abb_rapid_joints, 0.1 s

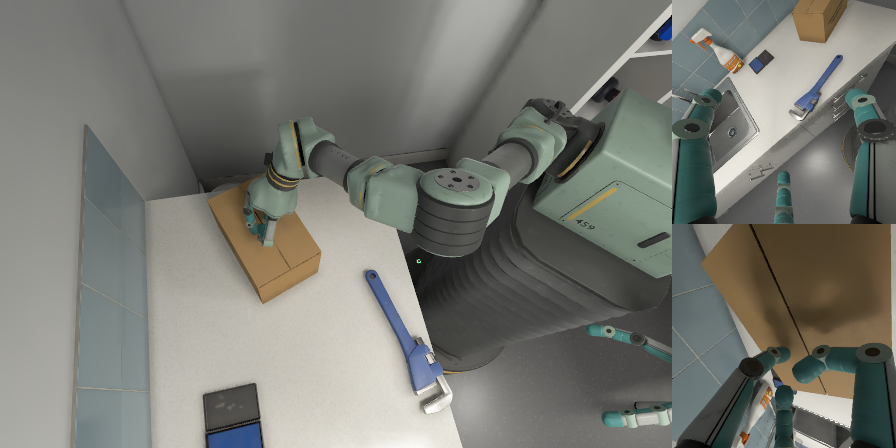R joints 112 8 108 104 79 78 -60, 441 -588 164, 42 -15 -90, -14 96 -23, 9, tips 0 0 147, 16 9 108, -16 10 108. L joints 83 39 -47 138 -125 96 -82, 404 37 337, 38 -66 -65, -87 -49 0, 142, tips 0 82 147, 71 -41 147, -71 -41 147. Torso joints 446. Camera 664 -339 909, -40 -15 -91, -54 84 10
T_ROB_R: MoveAbsJ [112.2,8.3,108.4,104.1,79.5,77.5,-60.2], vmax, fine, tool0;
T_ROB_R: g_MoveTo 9.0;
T_ROB_R: Set_thumb [0.0,0.1,147.2];
T_ROB_R: Set_index [16.0,9.3,108.4];
T_ROB_R: Set_middle [-16.3,9.7,108.1];
T_ROB_L: MoveAbsJ [82.7,39.0,-46.7,137.6,-124.5,96.4,-82.5], vmax, fine, tool0;
T_ROB_L: g_MoveTo 142.1;
T_ROB_L: Set_thumb [0.0,82.0,146.6];
T_ROB_L: Set_index [71.1,-41.1,146.5];
T_ROB_L: Set_middle [-71.1,-41.0,146.5];
Set_torso [445.8];

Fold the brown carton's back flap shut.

T_ROB_R: MoveAbsJ [118.1,6.0,107.6,107.9,72.9,78.4,-67.1], vmax, fine, tool0;
T_ROB_R: g_MoveTo 9.2;
T_ROB_R: Set_thumb [0.0,0.2,147.2];
T_ROB_R: Set_index [16.2,9.5,108.8];
T_ROB_R: Set_middle [-16.3,9.7,108.0];
T_ROB_L: MoveAbsJ [82.8,39.0,-46.7,137.6,-124.5,96.5,-82.4], vmax, fine, tool0;
